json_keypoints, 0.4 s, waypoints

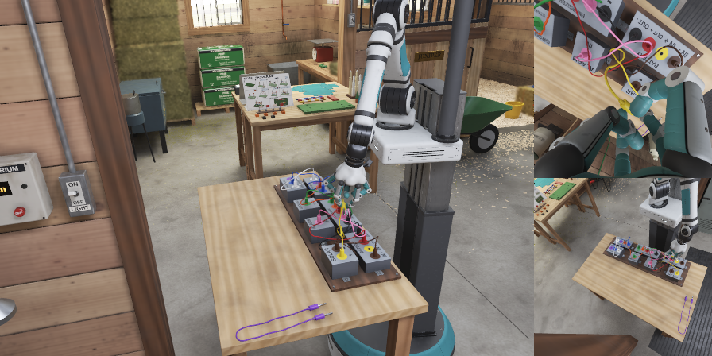R 316 311 233, 14 -13 -98, 22 97 -10, 30, tips 0 28 100, 26 -8 109, 13 15 149, -13 15 148, -26 -8 108. Base. Camera 576 1509 891, 0 -91 -42, -100 2 -5
{"arm": {"points": [298.8, 326.6, 350.4, 310.2, 286.5, 235.1, 321.1, 334.9, 230.2], "thumb": [0.0, 28.4, 100.2], "index": [25.6, -7.9, 108.7], "middle": [12.7, 15.5, 148.7], "ring": [-13.2, 15.4, 148.0], "little": [-25.8, -8.5, 108.4]}, "base": [0.0, 0.0, 0.000]}

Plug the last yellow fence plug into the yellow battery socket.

{"arm": {"points": [255.2, 343.8, 348.4, 286.2, 295.1, 240.8, 285.4, 339.4, 230.2], "index": [25.6, -8.2, 108.8], "middle": [8.3, 14.1, 147.3], "ring": [-9.3, 14.6, 147.0], "little": [-25.8, -8.4, 108.7]}, "base": [0.1, 0.1, 0.000]}
